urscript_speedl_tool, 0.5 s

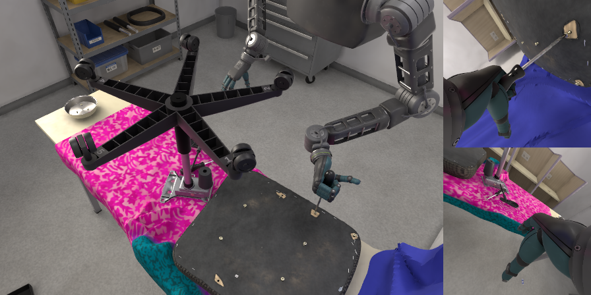R 71 886 1224, 0 100 0, -81 0 -59, 96, tips 15 -12 123, 21 106 124, 4 106 125, -13 107 122. L 352 793 561, 65 7 -76, 76 -13 64, 26, tips -23 5 113, 20 -36 69, 5 -36 70, -10 -31 68. Base. Camera 1023, 0 71 70, 100 0 0

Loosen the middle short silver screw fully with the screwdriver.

speedl(in_tool([0.000, 0.000, 0.000, 0.00, 0.00, 0.00]), a=5) # right
rq_move(0) # right
set_thumb([0.000, 0.000, 0.000]) # right
set_index([0.000, 0.000, 0.000]) # right
set_middle([0.000, 0.000, 0.000]) # right
set_ring([0.000, 0.000, 0.000]) # right
speedl(in_tool([-0.004, -0.021, -0.001, 0.31, -0.05, 0.04]), a=5) # left
rq_move(186) # left
set_thumb([0.000, 0.000, 0.000]) # left
set_index([0.000, 0.000, 0.000]) # left
set_middle([0.000, 0.000, 0.000]) # left
set_ring([0.000, 0.000, 0.000]) # left
set_base([0.000, 0.000, 0.000])
